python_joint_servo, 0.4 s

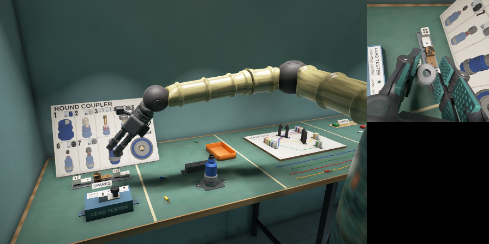R joints 97 34 80 98 75 46 30, 879 30 160, 49 44 -75, 67 -74 1, 32. Torso joints 585. Camera 127 358 496, 72 -62 -31, -65 -76 -2
arm.servo_j([1.696, 0.592, 1.404, 1.713, 1.317, 0.805, 0.519])
arm.gripper.move(0.032)
torso.move(0.585)

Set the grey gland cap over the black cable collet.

arm.servo_j([1.737, 0.758, 1.384, 1.947, 1.148, 0.904, 0.806])
arm.gripper.move(0.000)
torso.move(0.586)
